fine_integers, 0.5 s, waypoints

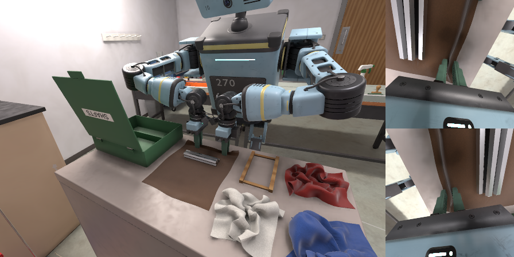R 349 -88 13, 0 0 -100, 100 0 0, 15. L 355 39 13, 0 0 -100, -100 2 0, 14. Base. Camera 946 226 420, -78 -44 -44, -47 88 -5
34852,-8850,1316,-22235,-22155,-6,1494,35488,3874,1318,22022,-22357,1,1413,0,0,0

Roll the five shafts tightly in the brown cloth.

35443,-8910,1118,-22229,-22058,-31,305,36045,3939,1019,22114,-22356,-30,328,0,0,0
